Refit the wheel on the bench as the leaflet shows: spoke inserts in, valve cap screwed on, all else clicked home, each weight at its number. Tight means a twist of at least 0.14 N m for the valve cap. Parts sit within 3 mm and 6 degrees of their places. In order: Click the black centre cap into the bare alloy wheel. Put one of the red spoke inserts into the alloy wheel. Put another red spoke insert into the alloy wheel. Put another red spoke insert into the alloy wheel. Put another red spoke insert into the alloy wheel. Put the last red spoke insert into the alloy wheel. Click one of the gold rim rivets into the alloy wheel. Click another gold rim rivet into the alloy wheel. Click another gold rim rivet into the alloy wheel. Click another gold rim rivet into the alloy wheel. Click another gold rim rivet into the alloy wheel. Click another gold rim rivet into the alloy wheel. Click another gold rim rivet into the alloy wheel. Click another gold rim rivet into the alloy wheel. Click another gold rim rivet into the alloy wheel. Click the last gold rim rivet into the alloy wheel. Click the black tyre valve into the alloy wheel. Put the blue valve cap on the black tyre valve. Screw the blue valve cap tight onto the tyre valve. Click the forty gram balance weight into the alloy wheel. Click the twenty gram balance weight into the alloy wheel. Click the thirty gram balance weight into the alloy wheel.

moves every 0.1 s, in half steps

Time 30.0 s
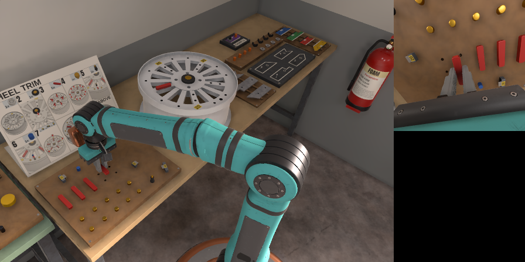C544 R432718421500600500434500425014

R571390565500516500500
R585396577500518500500
R594408585500520497500
R599418590501522499500
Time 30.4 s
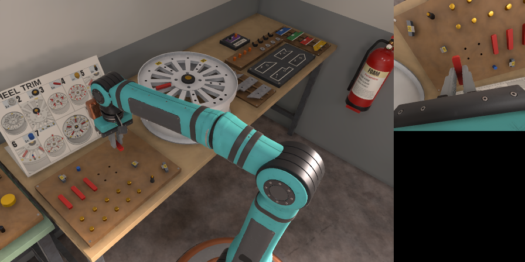C544 R446700434499600500426499433014

R604428594501524499500
R607434596501524498500
R610440599501524498500
R611446600501524498500
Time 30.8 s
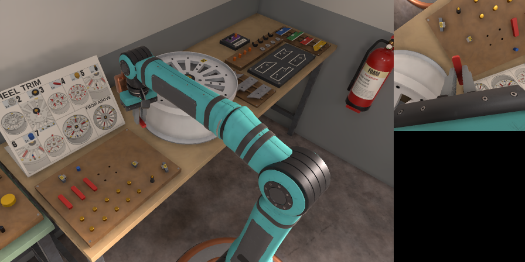C544 R464688451499600500417499445014

R613454602501526498500
R613462602502526497500
R615470606502526497500
R615478605501526498500
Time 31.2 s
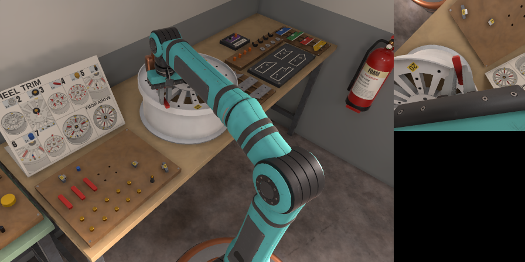C544 R484680469499600500409499459014

R613492604501526498500
R607504598501524498500
R592524582501520498500
R572536563501516498500
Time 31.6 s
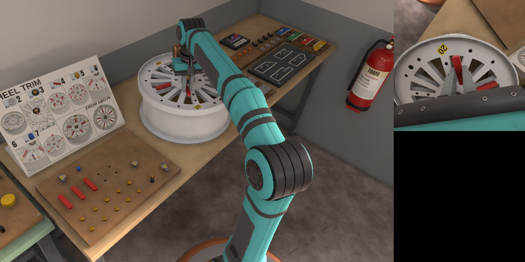C544 R503681487499600500404499473014

R545544540
R524542521
R509528506502502499500
hold
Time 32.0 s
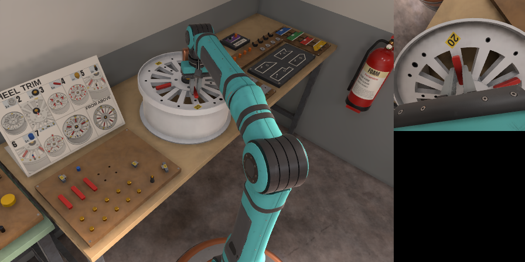C544 R509688492500600500403500477014

hold
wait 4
R499498496
hold
hold
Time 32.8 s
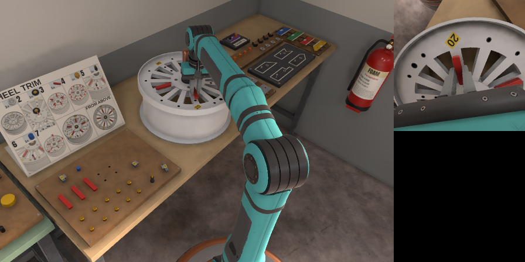C544 R509688492500600500403500477014

hold
R500504498
R500512498
R500518498
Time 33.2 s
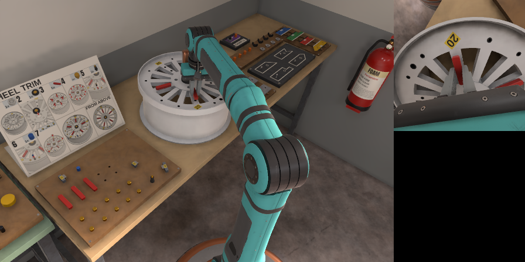C544 R509690492500600500403500477014

R500520498
R500516498
R500510498
hold
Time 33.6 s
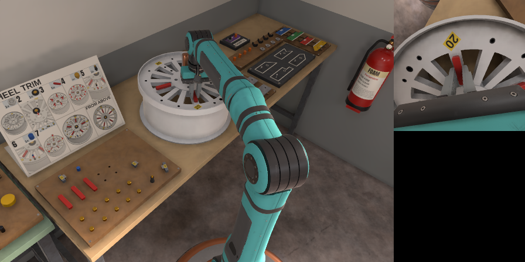C544 R509693492500600500403500477014

hold
R500498498500500500514
R500496498
R500494498
R501490496
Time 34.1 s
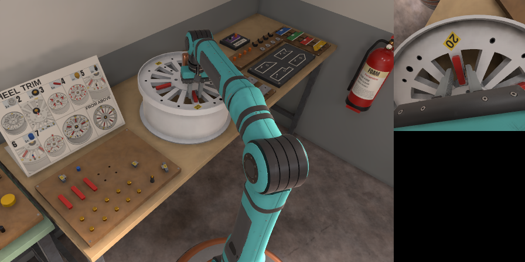C544 R509693492500600500403500477028

R501484496
R497474495
R484460482500496500500
R463450465500492500500
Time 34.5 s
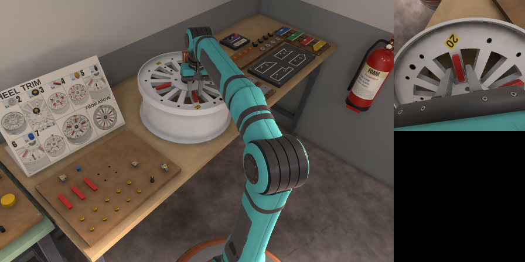C544 R508689492500600500403500477028

R434456433500486500500
R407468410500480500500
R391486392500476500500
R385498388500476500500
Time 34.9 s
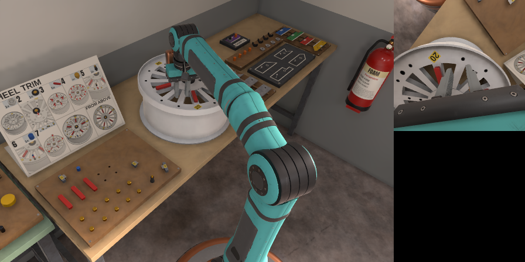C544 R494683478501600500406501466028

R384510386499476502500
R382516385499476502500
R384522387499476502500
R384528387499476502500
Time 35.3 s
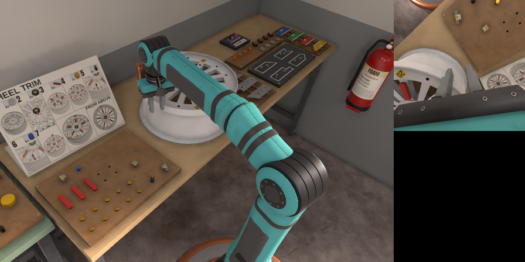C544 R473685458501600501412501452028

R386534388499476502500
R387540389499476502500
R387546391499476502500
R388554392499476502500
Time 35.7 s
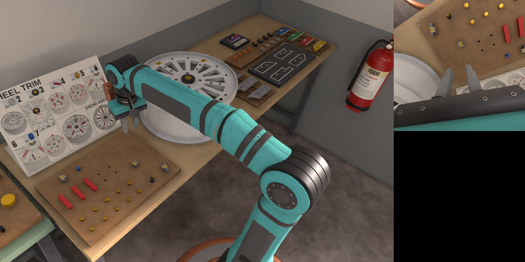C544 R452692438501600501420502440028

R390562394498476503500
R395570398497478503500
R402580405497480500500
R411588413499482501500
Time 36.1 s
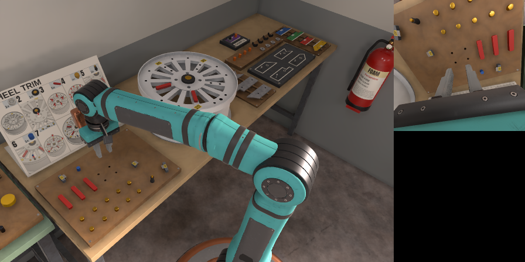C544 R433704420501600501429501429028

R431592430499486501500
R451590450499490501500
R470576470499494501500
R484558485
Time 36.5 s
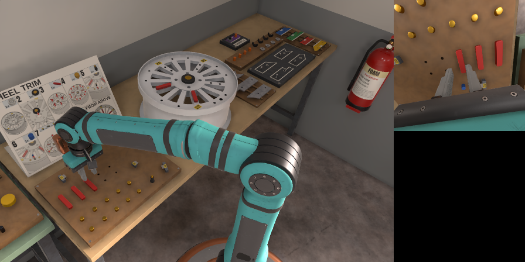C544 R422720410501600501435501424028

R496532493
hold
hold
hold
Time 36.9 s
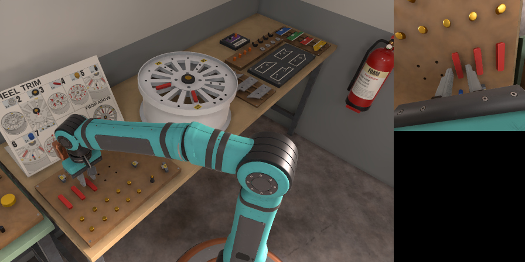C544 R422725409500600500435501424028

hold
hold
R504498502
hold
R504498502
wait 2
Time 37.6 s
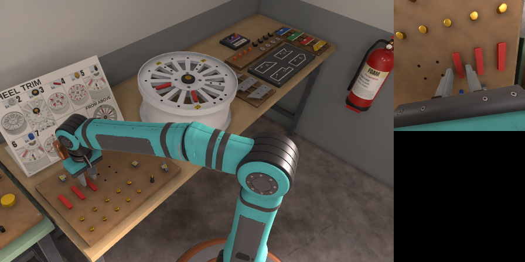C544 R422725410500600500435501424028

R503512500
R503526500
R504532502
R504526502
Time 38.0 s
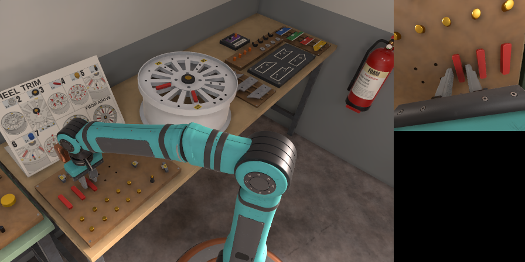C544 R422729410501600500435501424028

hold
R502504499501500502472
hold
hold
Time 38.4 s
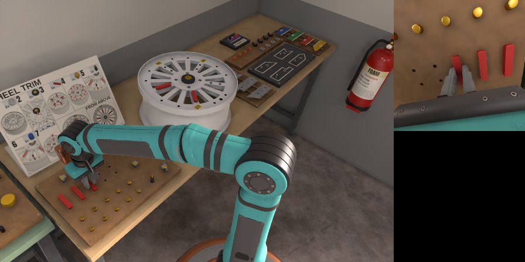C544 R422731410500600501435501424014

hold
R503496500
R503486500
R504470502
R509448511
R514430525
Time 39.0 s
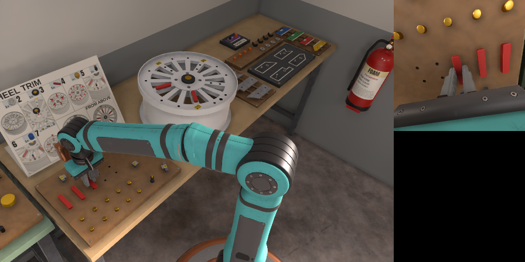C544 R423726411500600501435501424014

R525414555
R539406583
R551406606
R556410618
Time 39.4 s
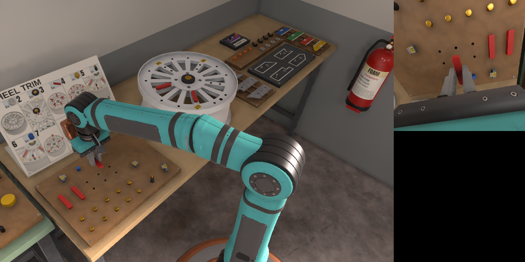C544 R428711423500600500435500424014

R559418625
R559424628
R562430631
R563434633
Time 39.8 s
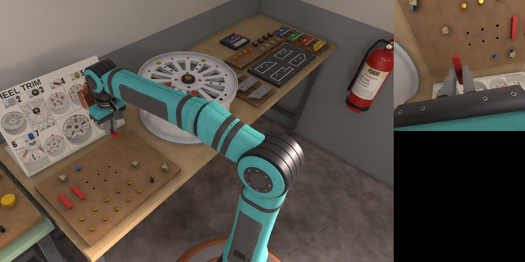C544 R439697446499600500435500424014

R564440634
R563444636
R564446637
R564450640
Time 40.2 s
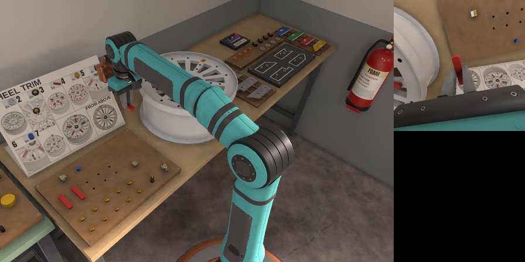C544 R450687470499600500435500424014

R565454642
R565460641500502497500
R565466641
R566470641
